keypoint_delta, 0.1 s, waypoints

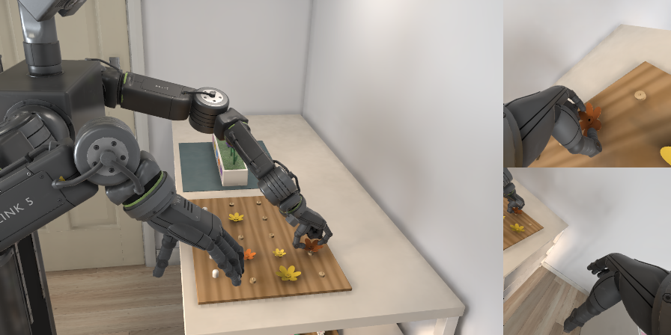R -56 375 480, 0 100 0, 100 0 8, 81, tips 13 -10 103, 18 89 104, 3 90 105, -11 90 102, -24 88 86. L 171 638 918, 0 100 0, -94 0 -33, 20, tips 14 -16 90, 14 -62 91, 5 -37 58, -8 -34 52, -18 -33 47. Base. Camera 661, 2 42 91, 100 -4 0

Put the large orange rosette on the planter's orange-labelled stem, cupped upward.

R500500500500500500500500500 L483464536504501502495501499t500497499i501503499m500500500r500500500l500500500 B500499500
